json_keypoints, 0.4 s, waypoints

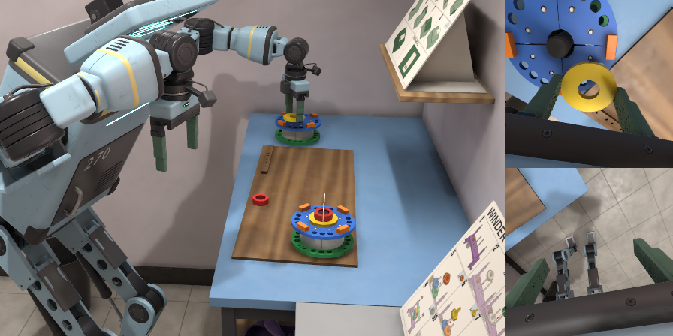R 410 -175 313, 0 0 -100, 0 -100 0, 110. L 339 665 106, 0 -1 -100, 72 -69 1, 67. Base. Camera 1046 -1215 841, -38 83 -42, 91 41 0
{"right": {"points": [410.2, -175.2, 433.4, 410.3, -110.1, 313.5, 410.3, -240.1, 313.4]}, "left": {"points": [338.9, 666.0, 225.7, 370.1, 634.8, 106.0, 307.7, 695.1, 105.5]}, "base": [0.0, 0.0, 0.000]}

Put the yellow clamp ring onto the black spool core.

{"right": {"points": [410.3, -175.0, 433.3, 410.3, -110.0, 313.4, 410.3, -240.0, 313.3]}, "left": {"points": [330.5, 723.9, 226.1, 358.0, 695.3, 106.2, 304.1, 752.7, 106.0]}, "base": [0.0, 0.1, 0.000]}
